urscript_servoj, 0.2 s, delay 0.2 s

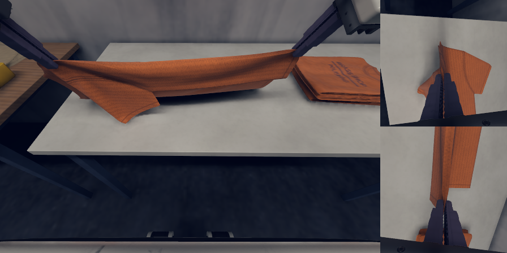R joints 126 55 -103 99 -84 82 -52, 546 -284 225, 45 4 -89, 89 8 45, 4. L joints 124 66 -95 110 -88 92 139, 488 335 225, 45 4 -89, 89 9 45, 4. Torso joints 246. Base. Head 0 52. Camera 146 0 409, 62 0 -78, 0 -100 0
servoj([2.1944, 0.9645, -1.7952, 1.7294, -1.4641, 1.4328, -0.9035]) # right
rq_move(248) # right
servoj([2.1684, 1.1604, -1.6622, 1.9274, -1.5391, 1.6099, 2.4245]) # left
rq_move(248) # left
set_torso([0.246])
set_base([0.000, 0.000, 0.0000])
set_head([0.0016, 0.9020])

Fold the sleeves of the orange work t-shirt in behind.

servoj([2.3387, 1.0818, -1.6956, 1.8931, -1.4903, 1.5088, -0.8190]) # right
rq_move(255) # right
servoj([2.2865, 1.2010, -1.5421, 2.0195, -1.5355, 1.6745, 2.4479]) # left
rq_move(255) # left
set_base([0.000, 0.000, -0.0001])
set_head([0.0004, 0.9019])
